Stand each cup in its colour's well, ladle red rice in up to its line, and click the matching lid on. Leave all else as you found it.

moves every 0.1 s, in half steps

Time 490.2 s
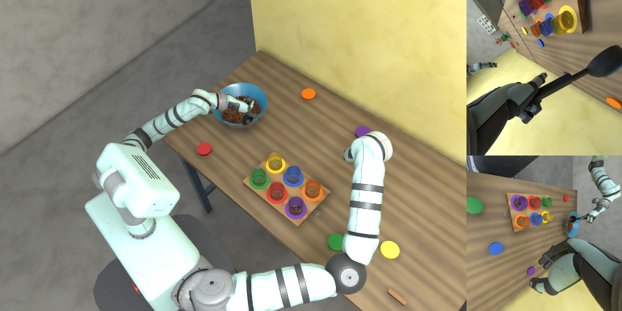C556 R560737396560576524426542552026t513520604i517559605m504559605e531723313 L480758485560527575425486565000t555419566i519466551m504464546e374772454

L436498637490468497500e471482510
L434498635490468497500e478482511
L434500635488468495500e488480511
L435500628490470497500e497478513
L440498616491472498500e505478512
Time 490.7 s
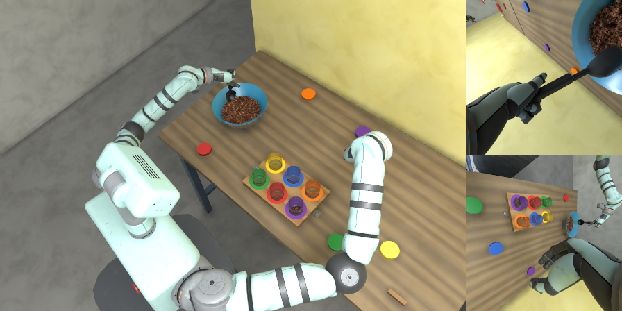C556 R560737396560576524426542552026t513520604i517559605m504559605e531723313 L462758522539534586410494543000t555419566i519466551m504464546e368766457

L454500587491478498500
L470498555496484499500
L485498527
hold
hold
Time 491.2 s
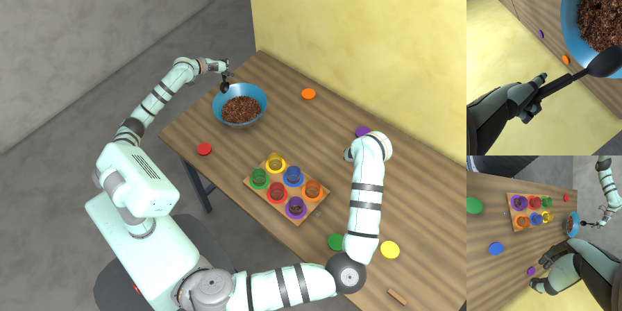C556 R560737396560577524426542552026t513520604i517559605m504559605e531723313 L456759533531536588406496535000t555419566i519466551m504464546e369763459

hold
hold
L520496491498500499500
L541498485
L565504478500502500500
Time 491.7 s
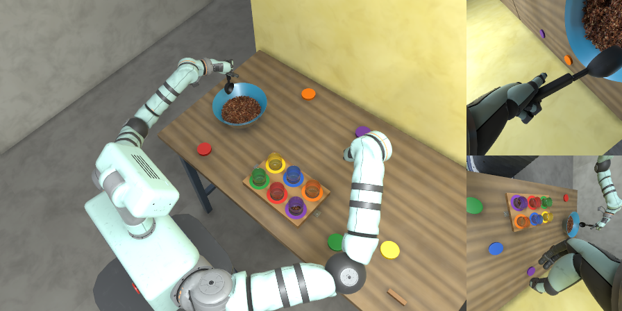C556 R560737396560576524426542552026t513520604i517559605m504559605e531723313 L462759532531537587406497535000t555419566i519466551m504464546e372763459

L576516475
L560538477
L537556484502502501500
L517564488
L508564491498500499500e514530480
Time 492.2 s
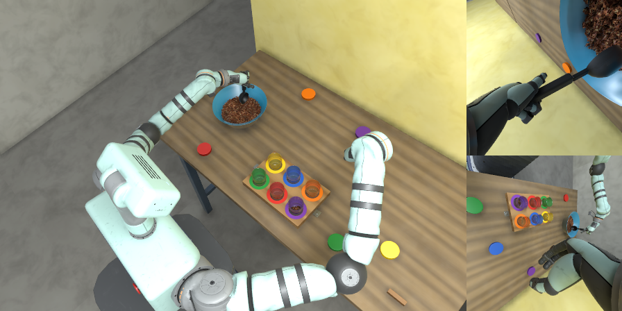C556 R560737396560576524426542552026t513520604i517559605m504559605e531723313 L475773527532537587407496536000t555419566i519466551m504464546e382768456

L506554489497500497500
L509540486497500495500
L513524485494500492500
L514514483489500488500
L509506486486498483500
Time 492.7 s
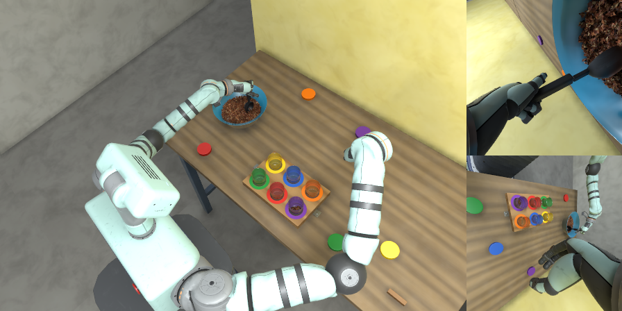C556 R560737396560576524426542552026t513520604i517559605m504559605e531723313 L478782524535540585407506536000t555419567i519466551m504464546e384774453

L501502493482498477500
L492496501478500474500
L484486507477500471500
L492474504482498477500
L500464497490500487500
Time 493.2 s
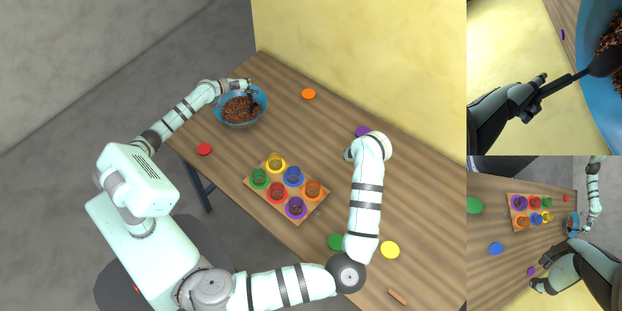C556 R560737396560576524426542552026t513520604i517559605m504559605e531723313 L477780525544546577410531532000t555419567i519466551m504464546e382774452

L501452493498500496500
L495442493502500501500e502488510
L482440503498500499500
L467446514492500491500
L463460516484502479500
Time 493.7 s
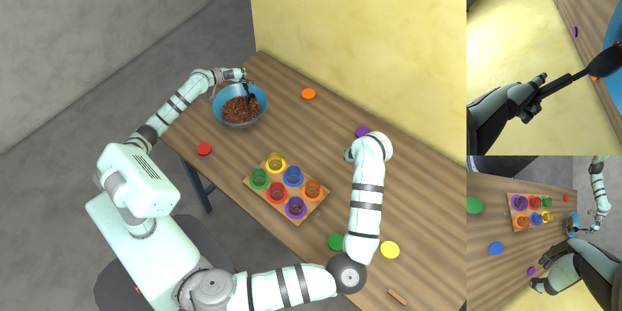C556 R560737396560577524426542552026t513520604i517559605m504559605e531723313 L473766526546547575412537531000t555419567i519466551m504464546e379771455

L470476508475506471500
L494492482473516473500
L521502450477524478500
L542508421480530481500
L555510403483536483500
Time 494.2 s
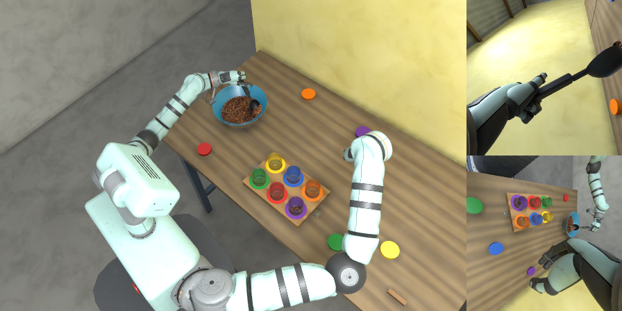C556 R560737396560577524426542552026t513520604i517559605m504559605e531723313 L477766514570549552430562535000t555419567i519466551m504464546e379774453

L563510393486538488500
L568508390491538492500
L570506384495538496500
L574504380498538499500
L574504377499538502500
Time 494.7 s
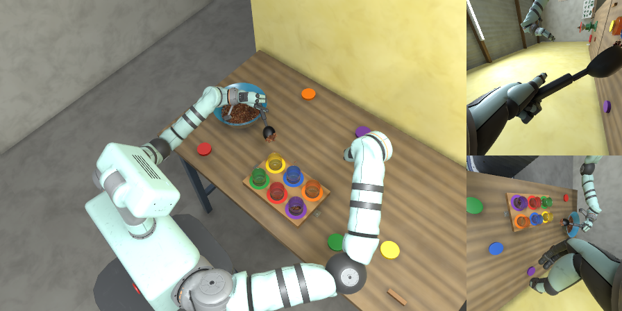C556 R560737396560576524426542552026t513520604i517559605m504559605e531723313 L497769483585548521449568552000t555419567i519466551m504464546e390780447

L574502374499538502500
L573502371500538500500
L573502371500538500500
L572504370500538500500
L570502366500536500500
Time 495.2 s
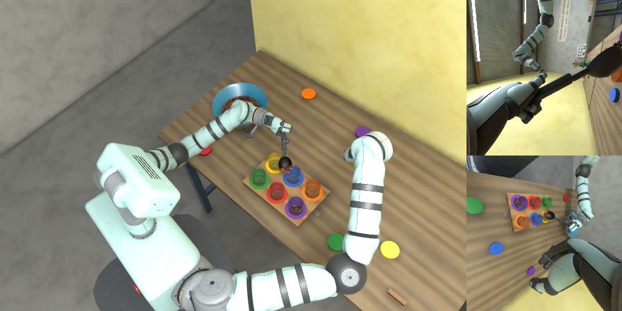C556 R560737396560577524426542552026t513520604i517559605m504559605e531723313 L518771447587548491470568567000t555419567i519466551m504464546e407780440

L566502368503534500500
L558500374508532499500
L539496394518524497500
L518492416528516495500e525488489
L498486436536508491500
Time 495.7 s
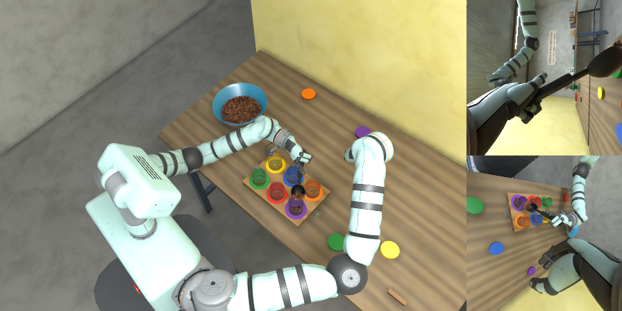C556 R560738396560577524426541552026t513520604i517559605m504559605e531723313 L529771417585549480488556582000t555419567i519466551m504464546e421777432

L487482450543502489500
L483482457543500489500
L485480459540500489500
L486482457537500489500
L486484454537500489500
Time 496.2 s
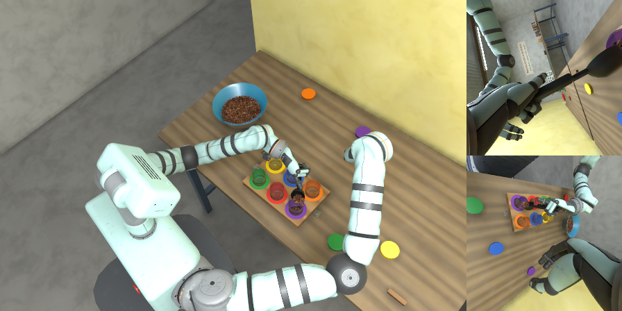C556 R560737396560577524426541552026t513520604i517559605m504559605e531723313 L526767406590544498492521597000t555419567i519466551m504464546e419777435

L486486454539502491500
L485490456539502491500
L483494455537500489500
L484498453537500489500
L486502452539502491500
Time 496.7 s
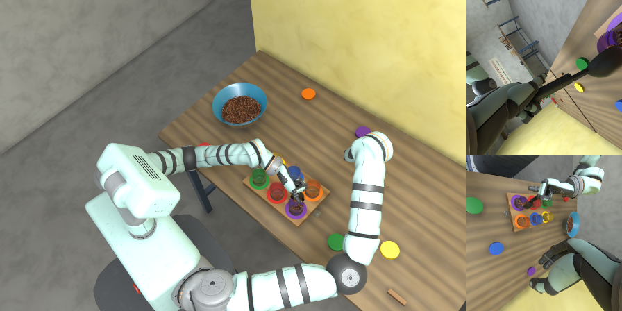C556 R560737396560577524426541552026t513520604i517559605m504559605e531723313 L523765394594533512492485599000t555419567i519466551m504464546e420777434

L484504450539502491500
L483508452537500489500
L485510456537500489500e511496493
L486496470528500492500e513486503
L488478493515498497500
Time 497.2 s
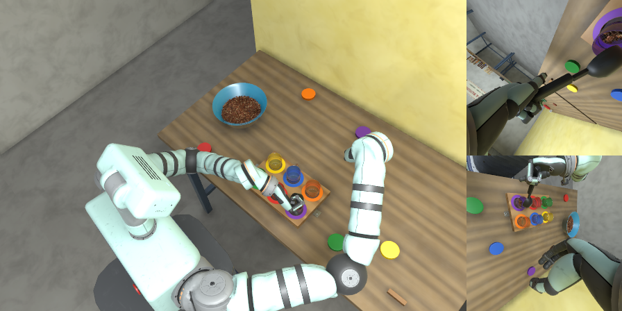C556 R560737396560577524426541552026t513520604i517559605m504559605e531723313 L520766383596519521489456589000t555419566i519466551m504464546e423777432

L483462533500492500500
L477458575488484498500
L466468607486478498500
L455482626487474497500e431512542
L450490632488470495500
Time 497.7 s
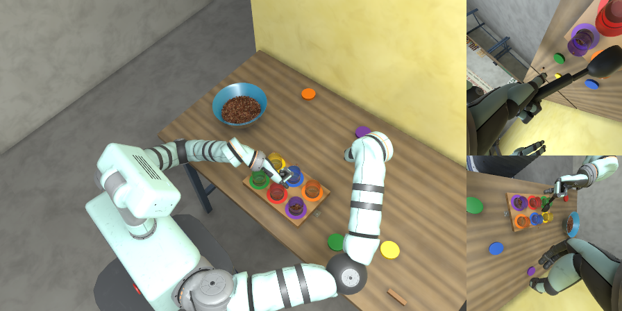C556 R560738396560577524426541552026t513520604i517559605m504559605e531723313 L511759409591520536472465589000t555419566i519466551m504464546e413776441

L448494634488470495500
L447494635488470495500e421504533
L447494635490468497500e424504525
L446496637490468497500e427498522
L443496637488468495500e429494519
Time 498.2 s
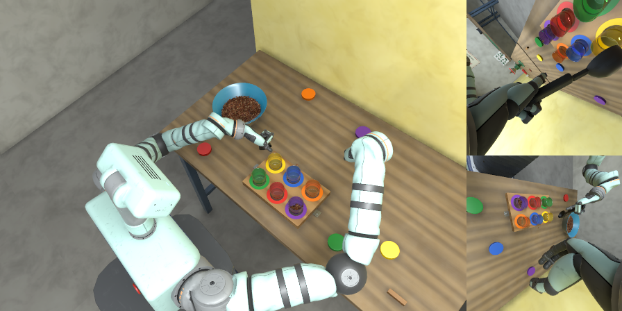C556 R560737396560577524426541552026t513520604i517559605m504559605e531723313 L497758447578523558447475581000t555419566i519466551m504464546e391776450

L441496636488470495500e435492516
L441496636490470497500e442488514
L441496636490468497500e450486510
L440496635490468497500e457486508
L437498635490468497500e464484509
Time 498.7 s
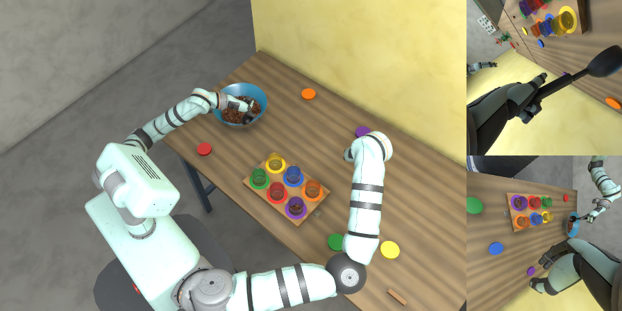C556 R560737396560576524426542552026t513520604i517559605m504559605e531723313 L480758485560528575426486565000t555419566i519466551m504464546e375772454

L437498635488468495500e471484510
L436500634488470495500e481482510
L436500634490470497500e488480511
L435500628490470497500e497478513
L440500616490472497500e505480512
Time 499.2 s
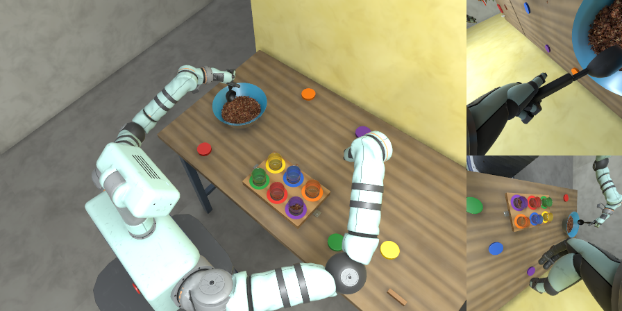C556 R560737396560576524426542552026t513520604i517559605m504559605e531723313 L462758522540535585410495544000t555419566i519466551m504464546e369767457

L454498587493478499500
L471498554496484499500
L487498525
hold
L500496497
hold
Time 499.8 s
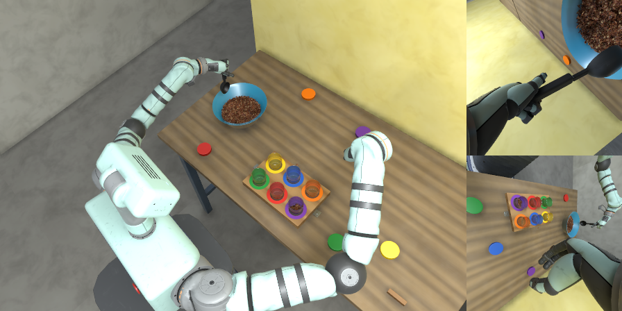C556 R560737396560577524426542552026t513520604i517559605m504559605e531723313 L456759533532537587407497536000t555419566i519466551m504464546e370764459

L503496497
L521496497500502500500
L542498496500508500500
L568504497500512500500
L583514497500514500500
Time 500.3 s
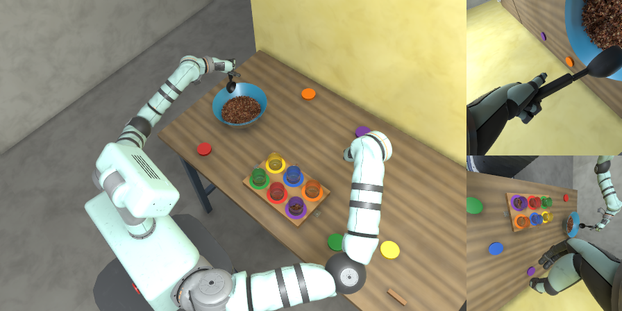C556 R560737396560576524426542552026t513520604i517559605m504559605e531723313 L466760533536537585409497540000t555419566i519466551m504464546e377763460

L566536495502512501500
L540556492502508501500
L519564490502504501500
L507564488
L506554484
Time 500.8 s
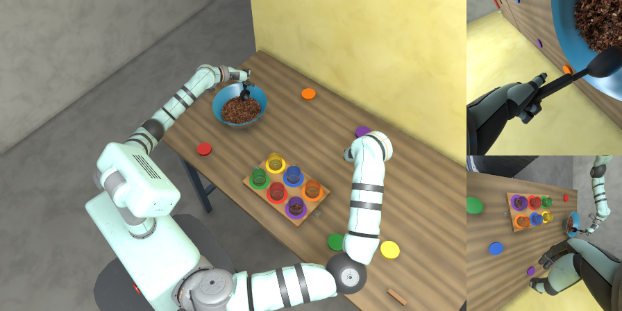C556 R560737396560576524426542552026t513520604i517559605m504559605e531723313 L477775532542537583411496546000t555419566i519466551m504464546e386767457

L509540479498498499500
L512524476497496497500
L513512472494494495500
L509506471491492490500
L504500477489490485500
